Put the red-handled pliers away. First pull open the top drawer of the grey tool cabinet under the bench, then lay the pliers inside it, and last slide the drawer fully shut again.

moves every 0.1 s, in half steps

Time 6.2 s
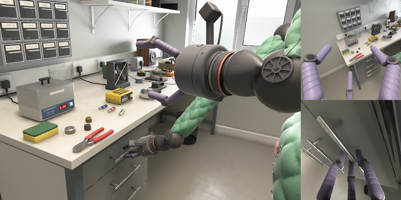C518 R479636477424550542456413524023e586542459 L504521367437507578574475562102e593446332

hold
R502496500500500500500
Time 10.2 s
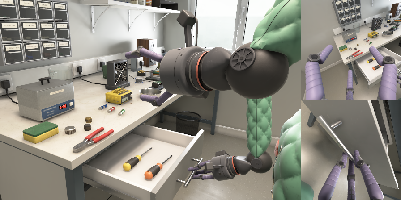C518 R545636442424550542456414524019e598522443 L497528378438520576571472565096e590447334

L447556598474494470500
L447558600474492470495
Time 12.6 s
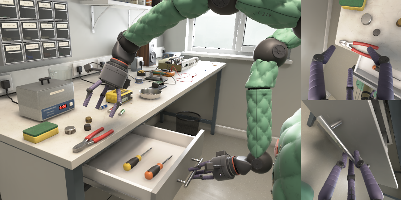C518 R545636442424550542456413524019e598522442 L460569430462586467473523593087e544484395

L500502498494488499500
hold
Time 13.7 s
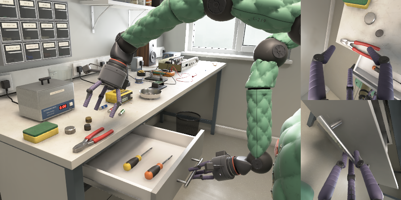C518 R545636442424550542456413524019e598522442 L460569430464586463468526591087e543486397

hold
hold
L499510496
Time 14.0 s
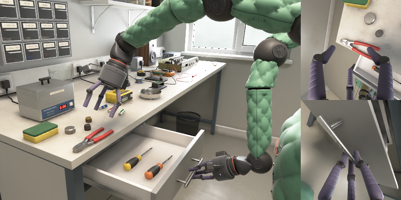C518 R545636442424550542456413524019e598522442 L460569430464586463468526591087e543486397

L493526491
L486550486500498500500
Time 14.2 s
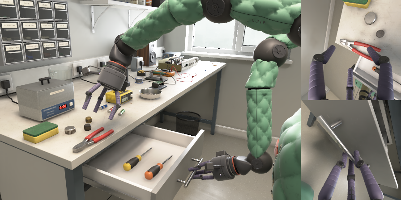C518 R545636442424550542456413524019e598522442 L459572429464586463468526591087e543487397

L480564483
L482568486
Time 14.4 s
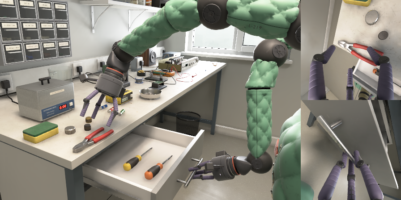C518 R545636442424550542456413524019e598522442 L457578428464586463467526591087e541491398

L487562488502498500500
L495550493
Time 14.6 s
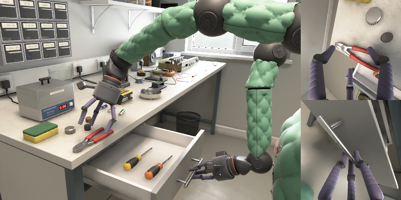C518 R545636442424550542456413524019e598522442 L456584427465586463467526591087e539495398

L499542496500500502460
L502530498500500502460
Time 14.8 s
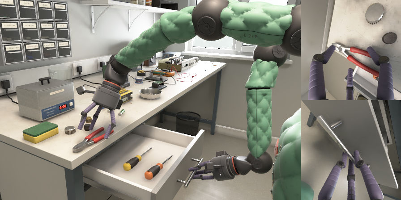C518 R545636442424550542456413524019e598522442 L455588426465586463467526591087e538497398

L502518500500500500460
L502504500500500500460
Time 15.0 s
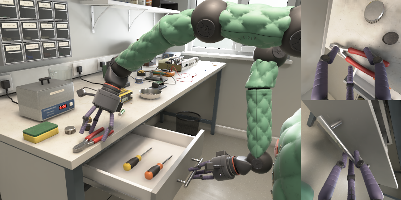C518 R545636442424550542456413524019e598522442 L455589427464586463467525591065e538499398

L502500500500500500460
L504500499500500500490
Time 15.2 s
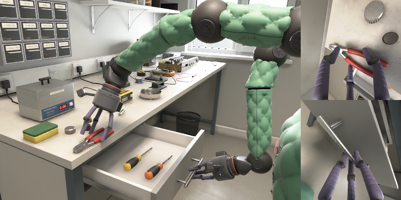C518 R545636442424550542456413524019e598522442 L455589427464586463467525591064e538499398

L502500498500500500490
L502500498500500500490
L504498499
L504488501
L506476501
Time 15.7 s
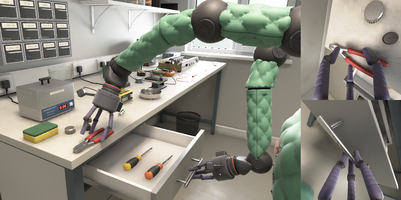C518 R545636442424550542456413524019e598522442 L455589427465586463467526591064e538499398

L506456503
L505438505
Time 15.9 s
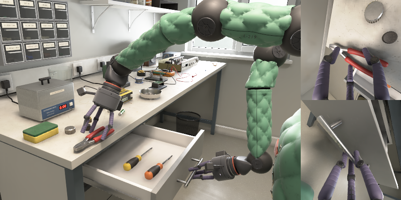C518 R545636442424550542456413524019e598522442 L456588427465586463467526591064e539497398

L505438505
L508450503
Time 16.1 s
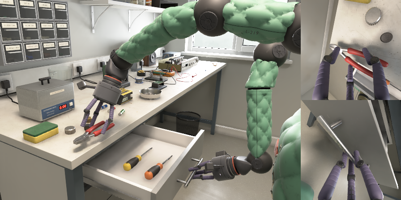C518 R545636442424550542456413524019e598522442 L456582427464586463467525591064e540494398

L506468501
hold
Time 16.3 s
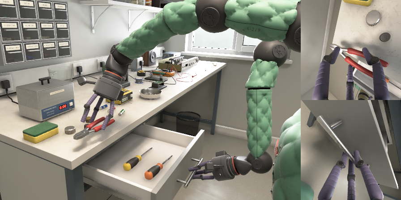C518 R545636442424550542456413524019e598522442 L456579427464586463467525591064e540492398

hold
L502494500
hold
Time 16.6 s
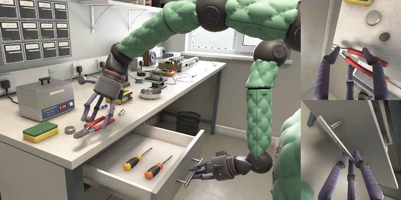C518 R545636442424550542456413524019e598522442 L456578427465586463467526591064e540492398

L504494501
L514494504498506500500
L529494508496512499500
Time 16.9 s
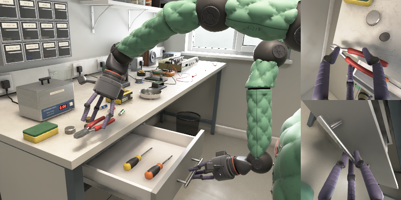C518 R545636442424550542456413524019e598522442 L457578428464586463467526591064e540492397

L551496513492522497500
L570496519491528495500
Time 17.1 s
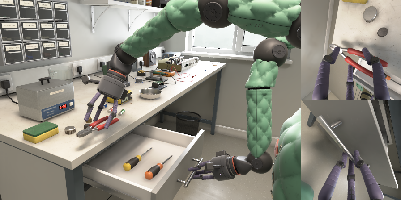C518 R545636442424550542456413524019e598522442 L459578428463585463471527592064e542489397

L583498525491536495500
L593500530491540495500
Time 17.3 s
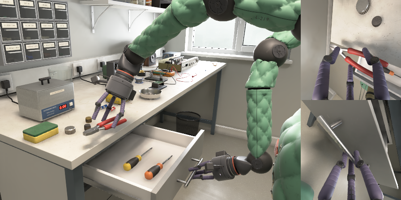C518 R545636442424550542456413524019e598522442 L466578431460585465482531593064e545485397

L597504533491542495500
L596504537491544495500
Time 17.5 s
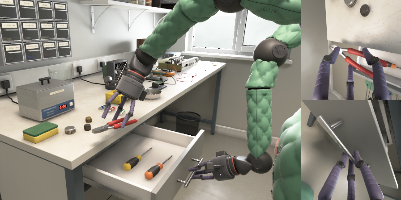C518 R545636442424550542456413524019e598522442 L475579433457584468494533594064e549480396

L592508540492544497500
L589510542494544497500
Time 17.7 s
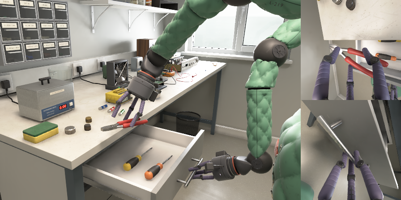C518 R545636442424550542456413524019e598522442 L482580437454584471507536593064e552477396

L587514546494544497500
L585516547496546498500
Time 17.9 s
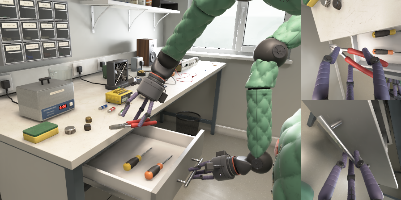C518 R545636442424550542456413524019e598522442 L490581441451584476520537591064e555475397

L582520553496546498500
L580522555498546498500
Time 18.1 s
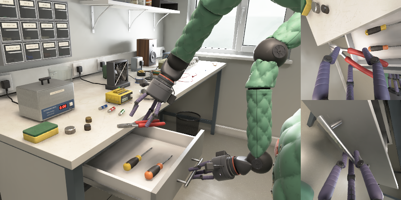C518 R545636442424550542456413524019e598522442 L495582444449584481529538588064e558473397

L573526560501544496500
L571530562501544496500
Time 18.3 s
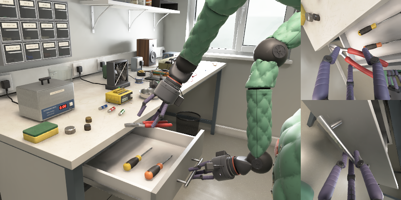C518 R545636442424550542456413524019e598522442 L503585450447584489544538581064e560473399

L566536565501544496500
L564540569502546496500
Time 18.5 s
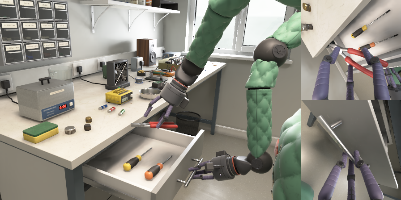C518 R545636442424550542456413524019e598522442 L508589456447585496554538575064e562473401

L559546574502546496500
L554552578505546495500
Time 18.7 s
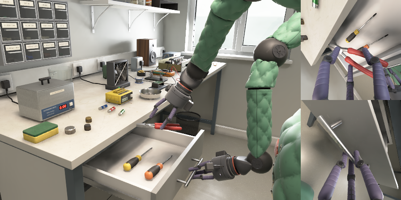C518 R545636442424550542456413524019e598522442 L513593462448585503565536567064e563475404

L548560585505546495500
L541566588507544495500
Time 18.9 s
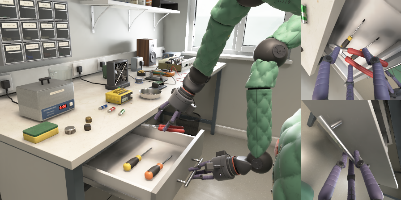C518 R545636442424550542456413524019e598522442 L518598469451586511574535558064e563478407

L530576593509544495500
L520582593511542493500
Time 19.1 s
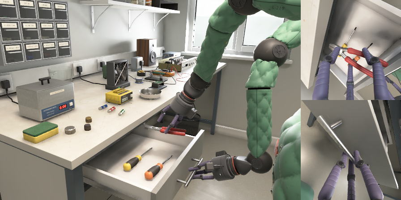C518 R545636442424550542456414524019e598522442 L521604477454587519581532549064e562483412

L508588594511538493500
L498590591513534496500
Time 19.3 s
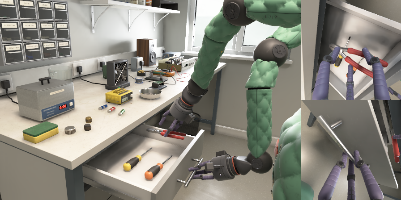C518 R545636442424550542456414524019e598522442 L522612485459587527587529539064e561491416

L492588576510528497500
L489584557510520499500
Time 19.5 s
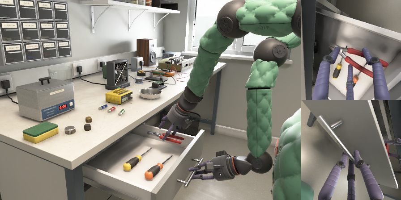C518 R545636442424550542456414524019e598522442 L521620493463587533591527532064e559499419

L490576533
L494566515504504501500
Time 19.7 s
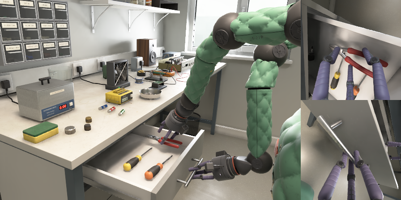C518 R545636442424550542456413524019e598522442 L520628496464586536592526529064e558507422

L498552504502502500500
L498538498
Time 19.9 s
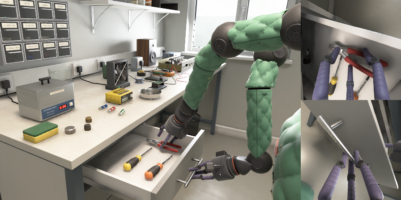C518 R545636442424550542456414524019e598522442 L520632497465586537592526528064e558512423

L498520498
L500508498502500502510
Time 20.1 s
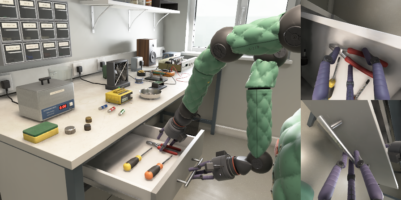C518 R545636442424550542456413524019e598522442 L520636497465586538593526528064e557514423

L500504498500500502507
hold
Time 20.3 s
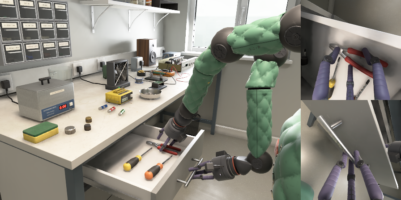C518 R545636442424550542456413524019e598522442 L520636497464585538592526528065e558514422

hold
L502498498
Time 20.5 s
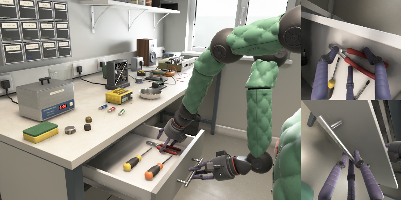C518 R545636442424550542456413524019e598522442 L520636497465586538592526528071e557515423

hold
hold
L502484496
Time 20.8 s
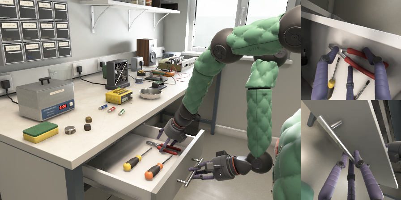C518 R545636442424550542456413524019e598522442 L520636497464586538592526528071e557515423

L505466495500500500506
L505444493
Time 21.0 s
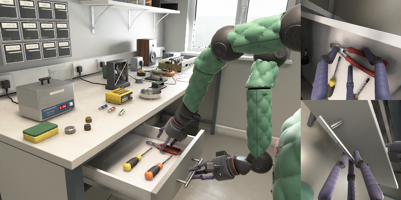C518 R545636442424550542456413524019e598522442 L520633497464586538592526528071e558513422

L506430489500498500500
L498424471500494500500
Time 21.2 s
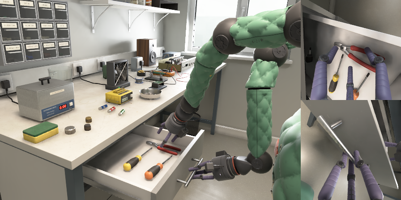C518 R545636442424550542456413524019e598522442 L520628496464585537592526528077e558508421

L490422450500492500507
L480424423500490500500
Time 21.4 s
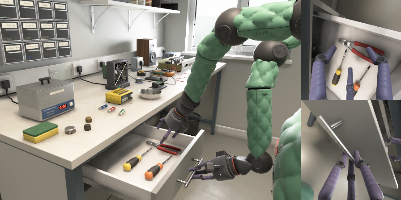C518 R545636442424550542456413524019e598522442 L519621491463585537591526531082e558502418

L470428405500490500509
L463436392500490500500
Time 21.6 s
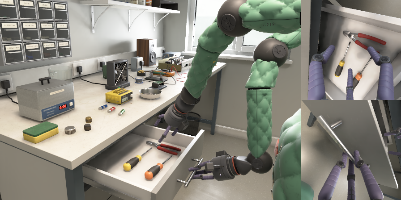C518 R545636442424550542456413524019e598522442 L517615483462585536590526533091e557495412

L462442388500490500510
L460446386498492500500
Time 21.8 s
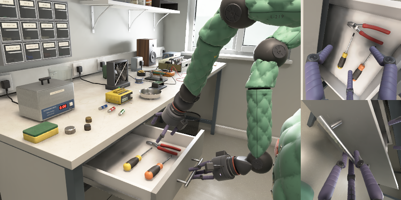C518 R545636442424550542456413524019e598522442 L514611476461585535590526535097e556490404

L460448386498492500505
L460450386498492500500
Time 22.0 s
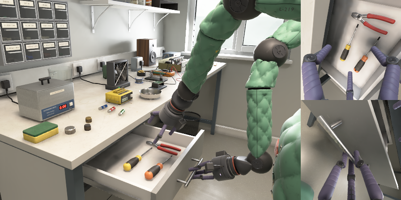C518 R545636442424550542456413524019e598522442 L510606464460585534589526538102e556485397

L459452384500492500500
L459452384500492500500
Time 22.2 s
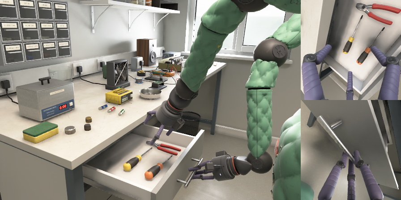C518 R545636442424550542456413524019e598522442 L506602455459585533588526540102e556481389

L459452384
L461454384498494500500
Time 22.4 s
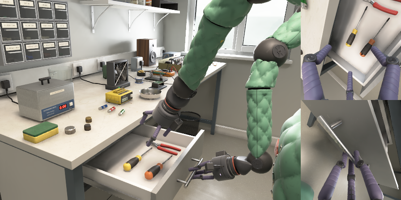C518 R545636442424550542456413524019e598522442 L503598445459585533587526541102e556477381

L459454384498494500500
L459454384498492500500
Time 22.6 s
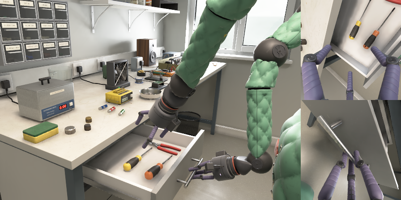C518 R545636442424550542456413524019e598522442 L499594435459585532587526543102e556474374

L460454386
L463456392500494500500
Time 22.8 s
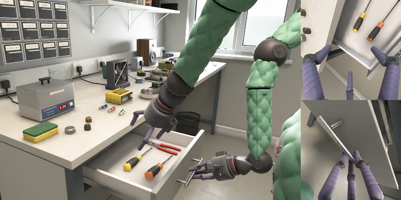C518 R545636442424550542456413524019e598522442 L496591425458585531586526544102e557470367

L466458403500494500500
L474466422
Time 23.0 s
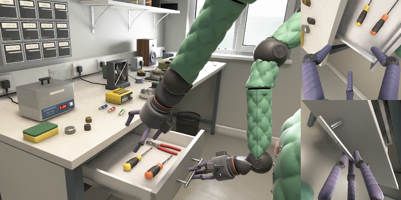C518 R545636442424550542456413524019e598522442 L493587417458585530585526546102e558467361

L481474445
L490486468498498500500
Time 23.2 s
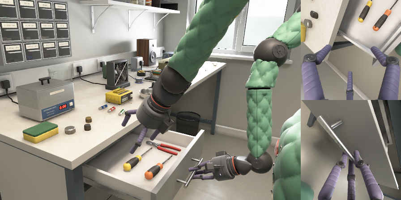C518 R545636442424550542456413524019e598522442 L491585412457585530585526546102e558465358

hold
hold
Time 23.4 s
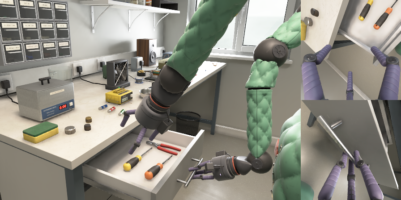C518 R545636442424550542456413524019e598522442 L491585411458586529585526547102e557464357

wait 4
L504496501
L504496502
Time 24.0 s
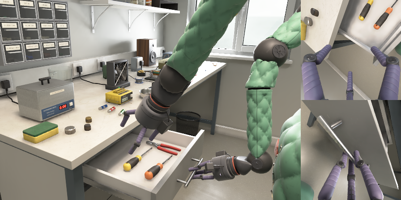C518 R545636442424550542456413524019e598522442 L491585411457586529585526547102e557464357

hold
hold
